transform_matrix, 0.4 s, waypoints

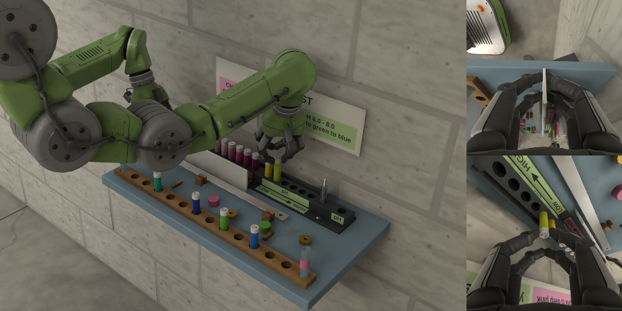R 641 -223 91, 22 28 -93, -78 63 0, 10, tips 19 -13 146, 18 13 147, -18 7 143, -18 -5 144. L 576 86 25, 0 -37 -93, 100 0 0, 0, tips 18 6 146, 18 -8 146, -18 -7 146, -18 6 146. Base. Camera -230 -861 770, 63 56 -54, 66 -75 1
right matrix: -0.588 -0.777 0.224 0.641 -0.726 0.629 0.278 -0.223 -0.357 0.001 -0.934 0.091; gripper: 0.010; thumb: 0.019 -0.013 0.146; index: 0.018 0.013 0.147; middle: -0.018 0.007 0.143; ring: -0.018 -0.005 0.144
left matrix: -0.003 1.000 0.003 0.576 0.928 0.004 -0.373 0.086 -0.373 0.002 -0.928 0.025; gripper: 0.000; thumb: 0.018 0.006 0.146; index: 0.018 -0.008 0.146; middle: -0.018 -0.007 0.146; ring: -0.018 0.006 0.146
base: 0.000 0.000 0.000

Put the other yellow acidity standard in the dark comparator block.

right matrix: -0.590 -0.776 0.225 0.641 -0.725 0.631 0.276 -0.223 -0.356 0.000 -0.934 0.073; gripper: 0.000; thumb: 0.019 -0.001 0.142; index: 0.018 -0.004 0.139; middle: -0.018 -0.002 0.140; ring: -0.018 0.004 0.139
left matrix: -0.003 1.000 0.003 0.576 0.927 0.004 -0.376 0.087 -0.376 0.002 -0.927 0.025; thumb: 0.018 -0.012 0.137; index: 0.018 0.019 0.131; middle: -0.018 0.020 0.129; ring: -0.018 -0.021 0.128
